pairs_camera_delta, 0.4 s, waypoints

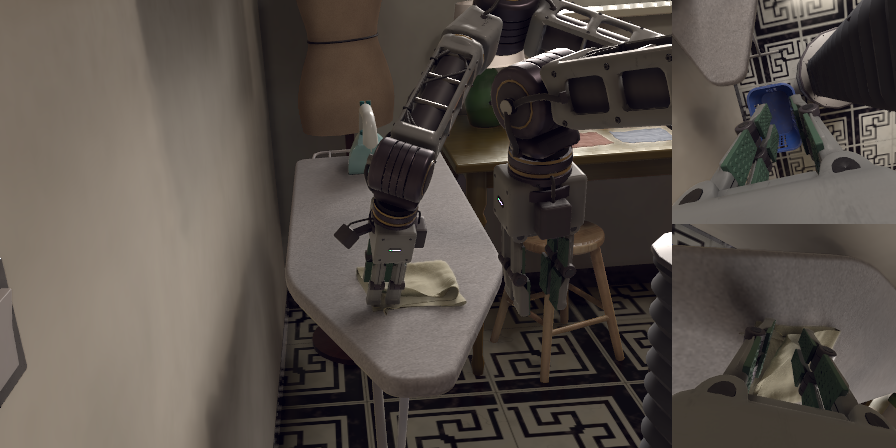R 71 91 1196, -7 71 70, -7 -70 71, 34. L 223 70 868, 10 85 51, 98 -16 7, 28. Camera 1415, -7 -94 -34

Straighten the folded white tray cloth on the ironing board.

R: position x=+0 y=+2 z=+1 rotation rx=+0.1 ry=+0.0 rz=+0.0 | L: position x=+0 y=+0 z=+0
